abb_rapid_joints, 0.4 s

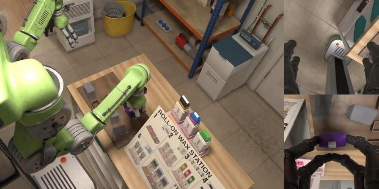R joints -4 -23 64 79 105 165 23, 439 -171 149, 2 0 -100, 6 100 1, 43, tips 18 -28 146, 18 31 146, -18 5 139, -18 -5 140. L joints 26 -38 93 62 110 159 -160, 393 348 195, 0 0 -100, 42 -91 0, 126, tips 18 74 147, 18 -74 147, -18 -74 147, -18 74 147. Torso joints 815. Base. Camera 14 -590 1133, 42 38 -82, 77 -63 10
T_ROB_R: MoveAbsJ [-4.1,-23.4,63.9,79.0,105.1,164.8,22.7], vmax, fine, tool0;
T_ROB_R: g_MoveTo 42.7;
T_ROB_R: Set_thumb [17.7,-27.9,146.0];
T_ROB_R: Set_index [18.4,30.8,146.3];
T_ROB_R: Set_middle [-18.4,5.1,139.2];
T_ROB_R: Set_ring [-18.4,-4.7,139.6];
T_ROB_L: MoveAbsJ [25.7,-37.6,92.8,61.7,110.2,159.1,-160.4], vmax, fine, tool0;
T_ROB_L: g_MoveTo 126.1;
T_ROB_L: Set_thumb [18.4,74.0,146.6];
T_ROB_L: Set_index [18.4,-74.1,146.5];
T_ROB_L: Set_middle [-18.4,-74.1,146.5];
T_ROB_L: Set_ring [-18.4,74.1,146.5];
Set_torso [814.7];
Set_base [0.0,0.0,0.0];

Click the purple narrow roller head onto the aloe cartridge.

T_ROB_R: MoveAbsJ [-3.4,-30.5,88.1,67.4,104.9,165.1,22.2], vmax, fine, tool0;
T_ROB_R: g_MoveTo 27.9;
T_ROB_R: Set_thumb [18.0,9.1,129.3];
T_ROB_R: Set_index [18.4,-21.2,119.4];
T_ROB_R: Set_middle [-18.4,-18.0,124.8];
T_ROB_R: Set_ring [-18.4,18.5,125.0];
T_ROB_L: MoveAbsJ [25.6,-37.3,92.6,61.5,110.2,159.1,-160.3], vmax, fine, tool0;
Set_base [-0.1,-0.1,0.0];
